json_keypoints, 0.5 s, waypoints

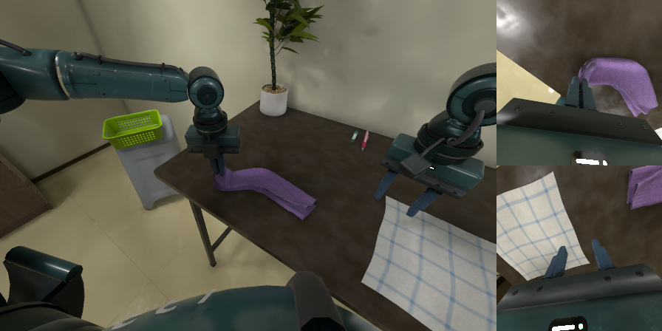R 407 -195 847, 0 0 -100, 48 87 0, 47. L 438 184 805, 0 -3 -100, 21 -98 3, 4. Base. Camera 109 21 1156, 71 19 -68, 26 -97 0
{"right": {"points": [407.2, -194.9, 967.4, 390.5, -224.0, 847.4, 423.2, -165.1, 847.5]}, "left": {"points": [437.6, 186.8, 925.0, 440.5, 172.0, 805.4, 435.6, 195.3, 804.7]}, "base": [0.0, 0.0, 0.000]}

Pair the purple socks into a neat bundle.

{"right": {"points": [407.1, -194.9, 966.9, 390.4, -224.0, 846.9, 423.0, -165.2, 846.9]}, "left": {"points": [439.6, 176.9, 940.6, 441.4, 166.0, 820.7, 437.4, 185.6, 820.6]}, "base": [-0.2, -0.2, 0.000]}
